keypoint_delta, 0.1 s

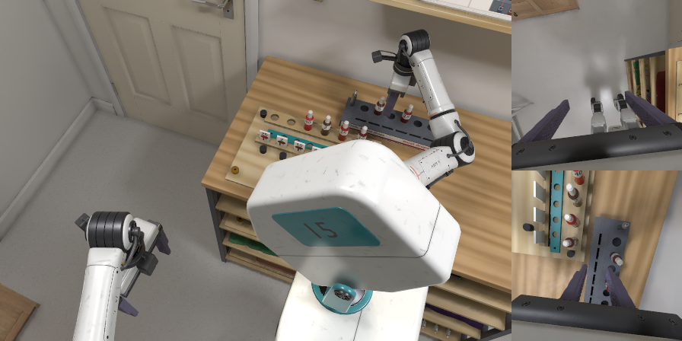R 419 1034 852, 1 100 1, 36 -1 93, 44. L -226 866 252, 0 100 0, 38 0 93, 128. Base. Camera 1172, 0 86 51, 100 0 0

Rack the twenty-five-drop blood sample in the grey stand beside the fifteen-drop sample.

R452502486495500494499501502 L500500500 B500500500
